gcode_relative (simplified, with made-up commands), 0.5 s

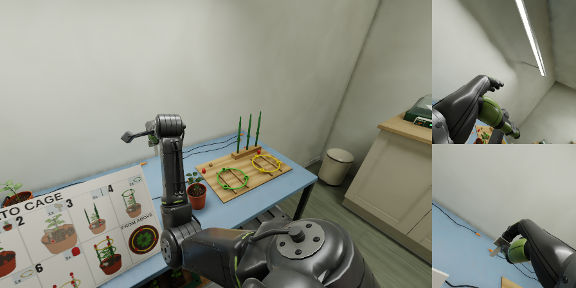R 609 -367 1099, 37 -13 -92, 86 -32 39, 0, tips 16 50 119, 21 63 125, 5 64 126, -10 40 66, -21 39 60. L 400 76 1380, -33 -94 7, -90 29 -34, 96, tips 15 12 123, 21 -106 124, 4 -106 125, -13 -107 122, -28 -104 102. Base. Head -51 31. Camera 80 -70 1442, 53 -67 -52, -78 -62 0

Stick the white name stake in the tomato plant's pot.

T1 G91 G1 X8.8 Y88.1 Z60.2
